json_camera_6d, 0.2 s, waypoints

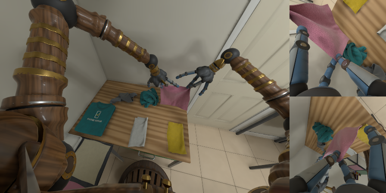R 345 -82 745, -47 51 72, -31 67 -68, 0, tips 0 -4 181, 115 0 177, -8 12 182, -116 0 177. L 141 -86 800, 37 42 83, -23 91 -36, 0, tips 0 4 181, 126 0 173, -1 -15 183, -115 0 177. Base. Head 11 49. Camera 1673, 0 -65 -76
{"right": {"position": [0.345, -0.082, 0.745], "rotation": [0.827, 0.540, 0.153, -0.310, 0.667, -0.678], "gripper": 0.000, "thumb": [0.000, -0.004, 0.181], "index": [0.115, 0.000, 0.177], "middle": [-0.008, 0.012, 0.182], "ring": [-0.116, 0.000, 0.177]}, "left": {"position": [0.141, -0.086, 0.800], "rotation": [0.902, 0.058, -0.429, -0.228, 0.906, -0.356], "gripper": 0.000, "thumb": [0.000, 0.004, 0.181], "index": [0.126, 0.000, 0.173], "middle": [-0.001, -0.015, 0.183], "ring": [-0.115, 0.000, 0.177]}, "base": [0.000, 0.000, 0.000], "head": [0.184, 0.855]}

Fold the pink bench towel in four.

{"right": {"position": [0.352, -0.075, 0.753], "rotation": [0.787, 0.597, 0.158, -0.346, 0.638, -0.688], "gripper": 0.000, "thumb": [0.000, 0.010, 0.174], "index": [0.116, 0.000, 0.177], "middle": [0.000, -0.010, 0.168], "ring": [-0.116, 0.000, 0.177]}, "left": {"position": [0.146, -0.091, 0.796], "rotation": [0.904, 0.143, -0.404, -0.322, 0.849, -0.420], "gripper": 0.000, "thumb": [0.000, -0.011, 0.173], "index": [0.128, 0.000, 0.172], "middle": [0.000, 0.010, 0.168], "ring": [-0.116, 0.000, 0.176]}, "base": [0.000, 0.000, 0.000], "head": [0.184, 0.855]}
